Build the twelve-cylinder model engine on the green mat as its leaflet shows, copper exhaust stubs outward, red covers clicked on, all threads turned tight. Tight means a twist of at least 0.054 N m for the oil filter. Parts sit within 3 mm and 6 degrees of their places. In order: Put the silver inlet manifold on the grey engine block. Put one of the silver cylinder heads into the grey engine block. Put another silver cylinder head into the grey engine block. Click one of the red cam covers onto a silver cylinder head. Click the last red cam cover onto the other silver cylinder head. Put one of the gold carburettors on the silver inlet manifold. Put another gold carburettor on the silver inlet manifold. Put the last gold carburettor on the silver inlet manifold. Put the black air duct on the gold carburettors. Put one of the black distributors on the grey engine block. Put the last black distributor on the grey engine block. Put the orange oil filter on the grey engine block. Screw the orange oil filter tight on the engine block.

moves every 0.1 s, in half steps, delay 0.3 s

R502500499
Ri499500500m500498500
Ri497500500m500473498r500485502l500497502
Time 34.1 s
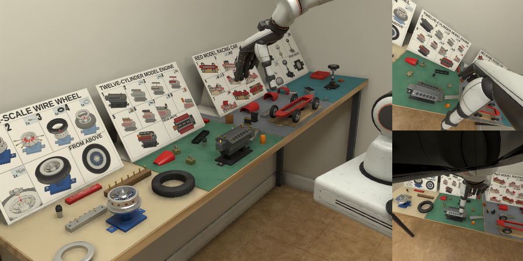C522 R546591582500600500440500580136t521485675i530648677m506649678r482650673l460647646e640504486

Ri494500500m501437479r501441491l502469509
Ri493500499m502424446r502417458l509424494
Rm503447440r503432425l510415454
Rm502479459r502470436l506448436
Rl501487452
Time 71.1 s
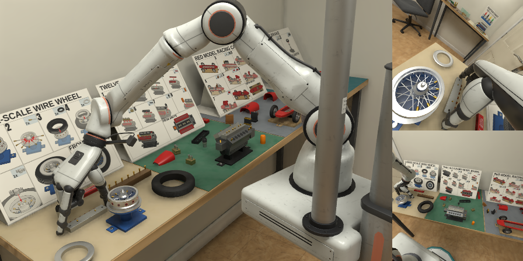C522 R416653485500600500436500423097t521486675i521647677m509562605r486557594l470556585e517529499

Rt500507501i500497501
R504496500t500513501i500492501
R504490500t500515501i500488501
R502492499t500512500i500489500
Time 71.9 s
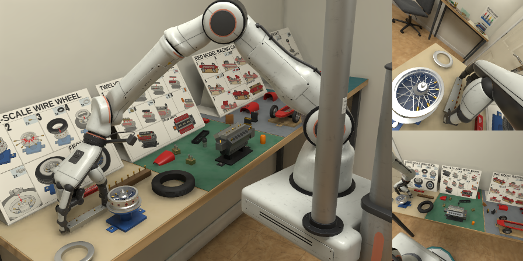C522 R417653485500600500436500423081t521498676i521639677m509562605r486557594l470556585e517528499

Rt501527501m500500495r500500496l501501496
Rm500500495r500500496l501501496
Rr500500496
R503484501m500500496r500501496l500501497
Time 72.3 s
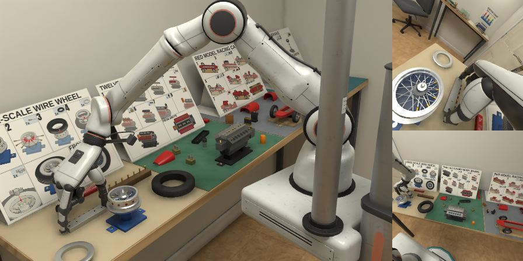C522 R416653485500600500436500423080t522499677i521637678m509561601r486557590l470556581e517528499

R503462501t500527501m500500496r500501496l500501497
R502436499
R504418498m500501496r499501497l500501497
R504412498
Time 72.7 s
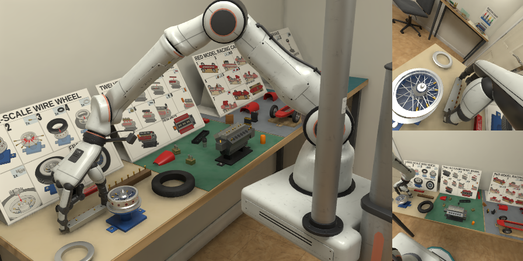C522 R416651486500600500436500423080t522499677i521637678m509561595r486557585l470558577e517528499

R504408500m500502498r499502498l500501498
R503428501m500502498r500502498
R502464499
Rr500502499l500500499
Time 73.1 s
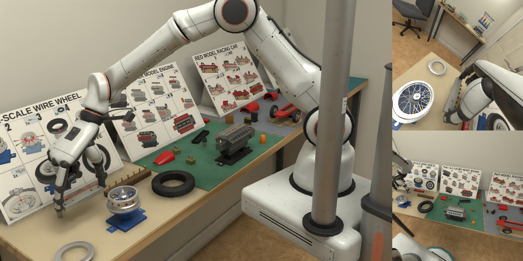C522 R417634485499600500436500423080t521499677i521637678m509562590r486558581l469559573e524522497

R502500499
hold
B500497500
B499488500
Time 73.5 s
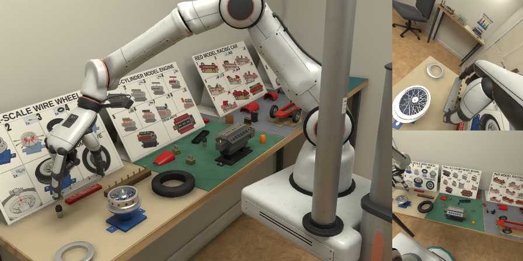C522 R417627485499600501436500423081t521499677i521637678m509564589r486560580l469559572e527520497

B498476500
B497463500
B496453500
B496445500
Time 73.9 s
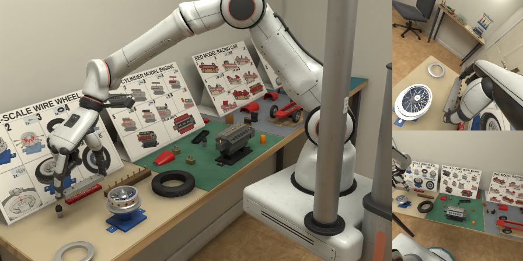C522 R418627486500600501436500423081t521499677i521637678m509564589r486561580l469559572e528520498

B496441500
B495438500
B495439500
B495442500
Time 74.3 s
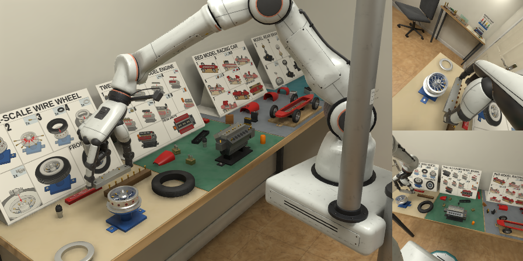C522 R438627499500600501436500423081t521499677i521637678m509564589r486561580l469559572e545520508

B496448500
B497456500
B497466500
B498477500
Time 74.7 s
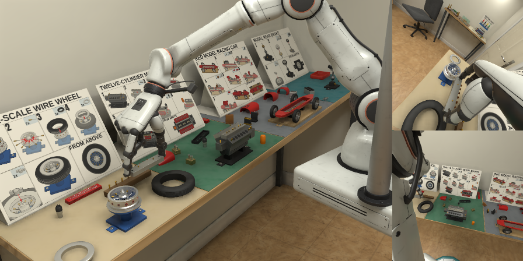C522 R458627511500600500436500423081t521499677i521637678m509564589r486561580l469559572e568520523

B499490500
hold
hold
hold
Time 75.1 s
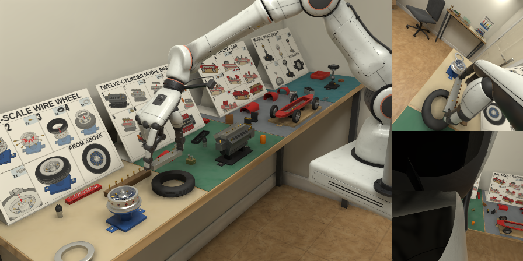C522 R471627520499600500436500423081t521499677i521637678m509564589r486561580l469559572e581520531

hold
R511482504501516502500
R516470506503530505500
R522466510503536507500
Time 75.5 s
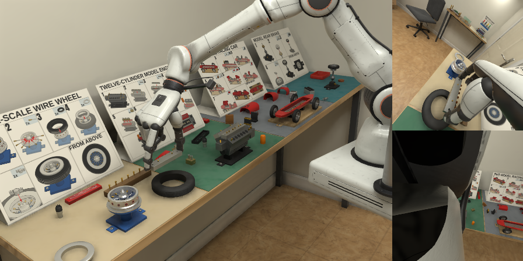C522 R471627520500600500436500423081t521499677i521637678m509564589r486561580l469559572e581520531

R526472512503536505500
R529476515503536505500
R531478514503536507500
R533480515505534506500
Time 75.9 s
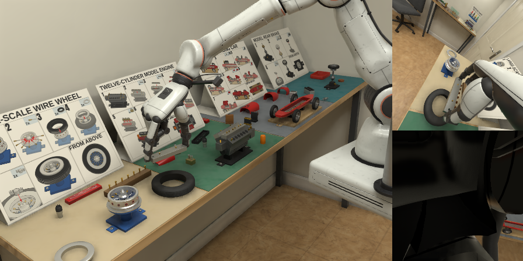C522 R474622522497600502421499439081t521499677i521637678m509564589r486561580l469559572e590514529

R534484517504534505500
R533486518503536505500
R533488518503536505500
R530488517503530505500
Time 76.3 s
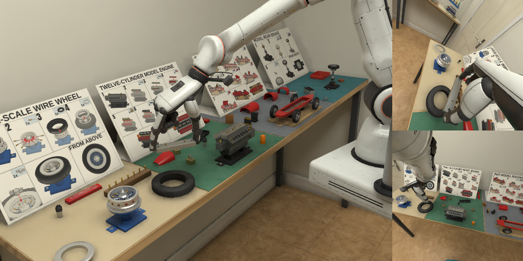C522 R479618525493600504409496459081t521499677i521637678m509564589r486561580l469559572e603508526

R525490515503524505500
R522492514503522505500
R521494512502520504500
R518494511502518504500
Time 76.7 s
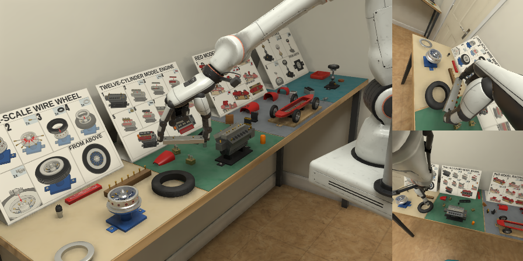C522 R486615529490599507401491487081t521499677i521637678m509564589r486561580l469559572e614505524

R517494512502518504500
R518496511501518502500
R518494511502518504500
R518494511502520504500
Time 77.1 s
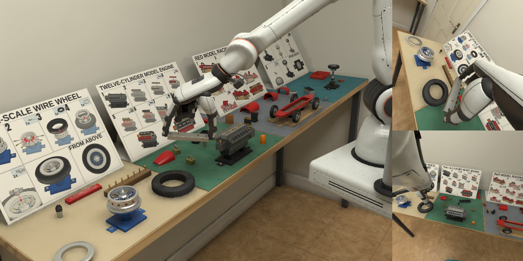C522 R490614532487599509401487502081t521499677i521637678m509564589r486561580l469559572e620503523

R518492511500520504500
R521494512500522504500
R526494514499528507500
R531494519499532507500
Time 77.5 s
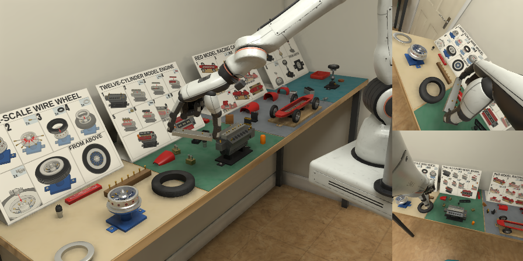C522 R494614534486598511403484516081t521499677i521637678m509564589r486561580l469559572e625503522

R532494521500534509500
R532494521498536510500
R533496520498536510500
R533496520497536508500
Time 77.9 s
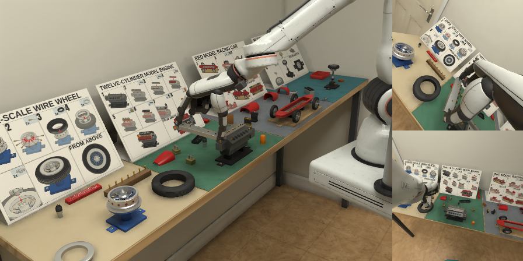C522 R499613538483598513409480537081t521499677i521637678m509564589r486561580l469559572e630503522

R534498522497536508500
R534498522497534508500
R536500521497534508500
R535500519495536509500
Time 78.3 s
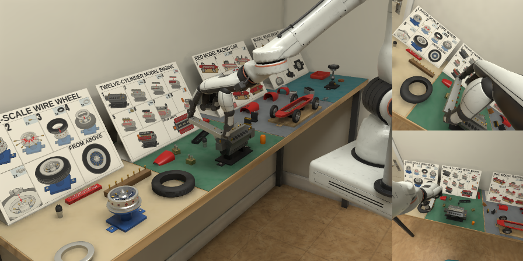C522 R506612542479597515424474560081t521499677i521637678m509564589r486561580l469559572e634503522

R534502522496536511500
R534504522495534509500
R534504522495536509500
R534502522495536509500
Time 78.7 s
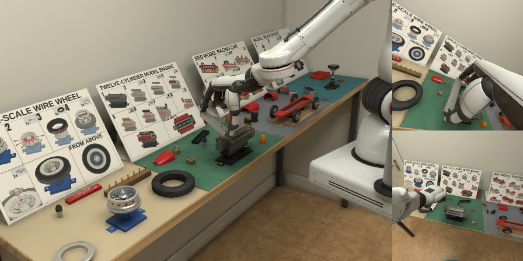C522 R513611546476595518445471578081t521499677i521637678m509564589r486561580l469559572e636503522

R534504522493534510500
R534506522493534510500
R534508522493536510500
R534508522494534511500
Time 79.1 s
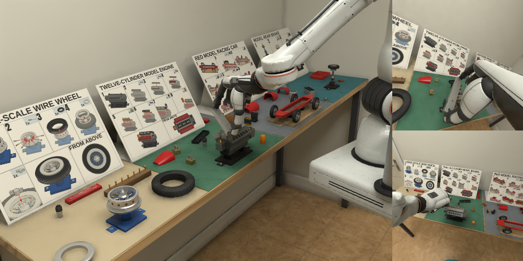C522 R519612551473594521467470589081t521499677i521637678m509564589r486561580l469559572e635503522

R534508522492534512500
R534510522492534512500
R531512523492534510500
R531514523492534510500
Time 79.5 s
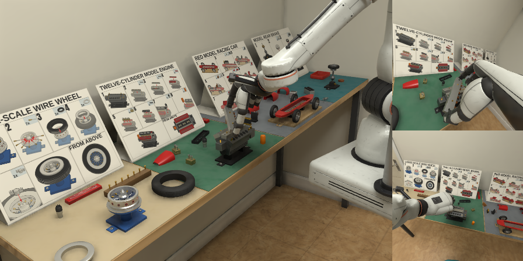C522 R526613556469592524497474596081t521499677i521637678m509564589r486561580l469559572e634503522

R530514522492534512500
R529516520492532512500
R524522520491532513500
R522526519491532515500
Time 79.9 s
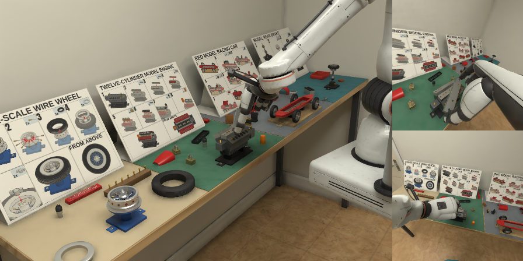C522 R532616561466590527524481595081t521499677i521637678m509564589r486561580l469559572e632503521

R516528517491532515500
R511530515491530513500
R503532512492524510500
R500528509493518508500
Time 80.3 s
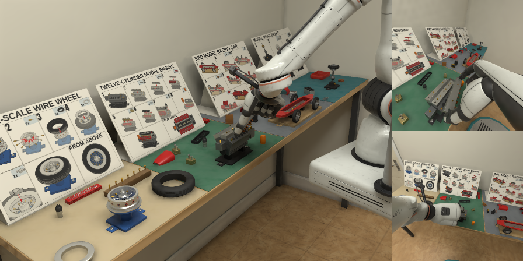C522 R537621565463588530548491587081t521499677i521637678m509564589r486561580l469559572e628503521

R500514504497510503500
hold
hold
R503498501
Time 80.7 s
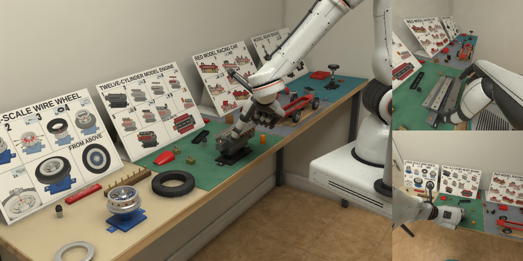C522 R537628567461587531563500578081t521499677i521637678m509564589r486561580l469559572e620503521

R501500502498500501500
R499504503
R496506502
R496506502
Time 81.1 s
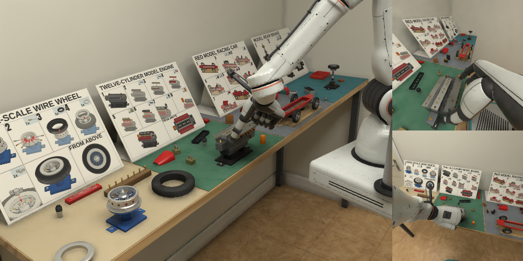C522 R537628567462587532563500577081t521499677i521637678m509564589r486561580l469559572e619504521

R497504503
R499504503
R502502504498498501500
hold
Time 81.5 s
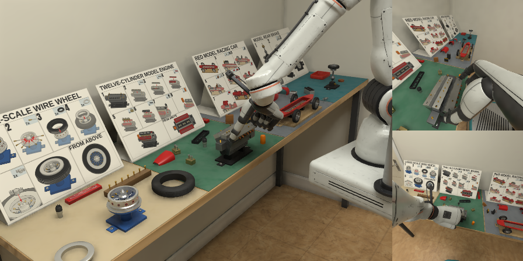C522 R536629568462587531563500577081t521499677i521637678m509564589r486561580l469559572e618504521

R501498502
hold
R499500498
hold
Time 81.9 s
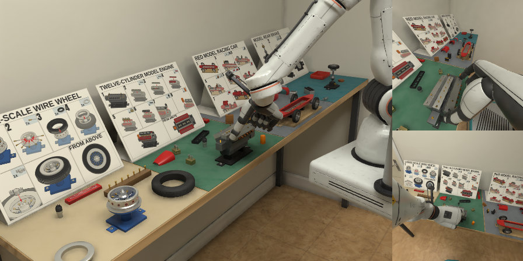C522 R536630568461587530563501578081t521499677i521637678m509564589r486561580l469559572e617504521

R504500500
hold
R503502501
R499502503
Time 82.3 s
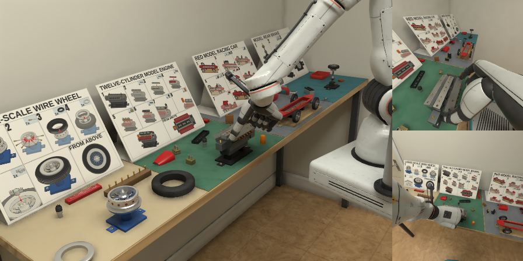C522 R536630568461587530563501578081t521499677i521638678m509564589r486561580l469559572e617504521

R498506505
R496510506t503527501
R503498501
hold
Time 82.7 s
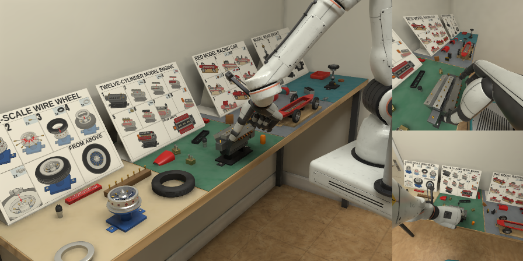C522 R536630568461587530563501578081t520499677i521638678m509564589r486561580l469559572e617504521

R502496499
hold
hold
hold
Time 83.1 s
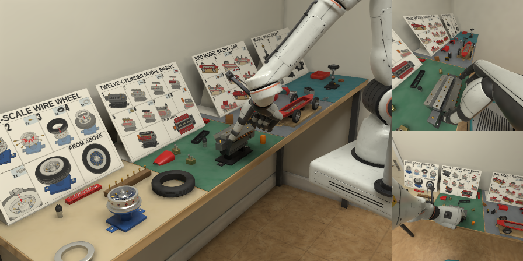C522 R536630568461587530562501578081t522499677i521637678m509564589r486561580l469559572e617504521

hold
R499502503
R497508503
R498510505t500527501
R499506503
R501504502
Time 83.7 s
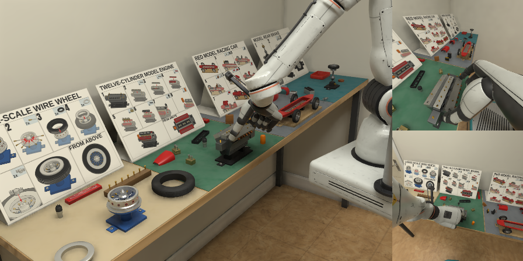C522 R535631568461587530563501578081t522499677i521637678m509564589r486561580l469559572e616504521

hold
hold
R499504503t500518501i501483502
Rt500504501i500496501
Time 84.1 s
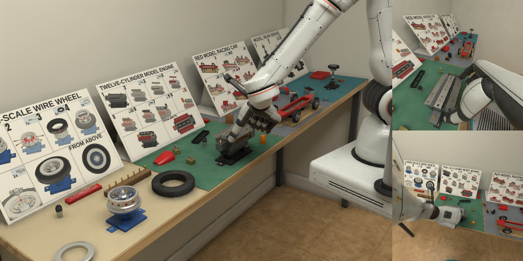C522 R535632569461587531563500578081t522498677i521637678m509564589r486561580l469559572e614505521

Rt500499500i500501500
Rt500499500i500501500
R503500501t500498500i500501500
R504494500t500498500i500502500
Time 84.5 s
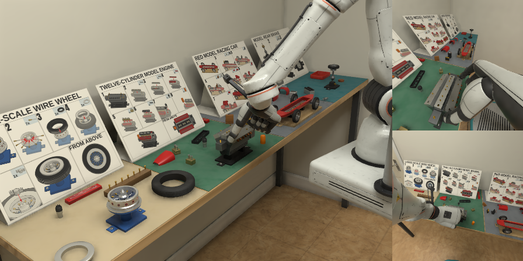C522 R535632569462587531563500577083t521497677i521639678m509564589r486561580l469559572e613505521

R512474497500496500500t500492500i500506499m500499504r500499502l500499502
R516452497501492497500t500491499i501508498m500499508r500499505l501496504
R506440523504484489500i501504499m500499508r500498505l501497507
R490442555506474484500m500500509r500498509l501499504
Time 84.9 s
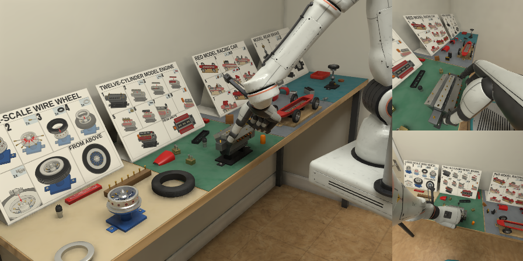C522 R535631569461587531563500578087t521494677i521642678m509564589r486561580l469559572e614505521

R477454574505470482500m500499508l501500503
R474462582507468481500m500499507r500499507l500501504
R473472585507468481500r500500503l500501504
R472476588508468483500r500499502l500500502
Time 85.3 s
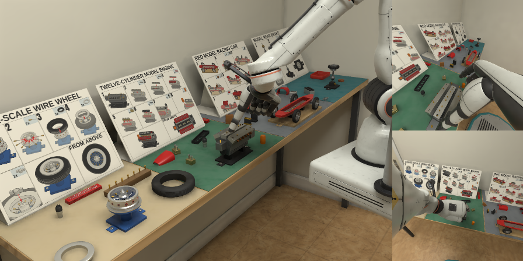C522 R535620576465590527549494587098t521486676i522647676m509563600r486558588l469556578e625503522

R471480590506468484500l501500502
R470484589506466484500r500500501
R470488589507466486500l501500502
R470492589505468487500l500499501
